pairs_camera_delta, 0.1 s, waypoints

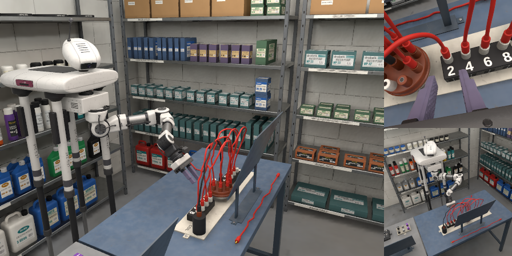R 13 241 1502, 63 77 -9, -49 30 -82, 32. Base. Camera 835, -1 -95 -31

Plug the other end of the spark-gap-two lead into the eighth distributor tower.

position x=-28 y=-57 z=-6 rotation rx=+9.8 ry=+1.5 rz=+9.0 | base forward=+0 left=+0 turn_left=+0.0
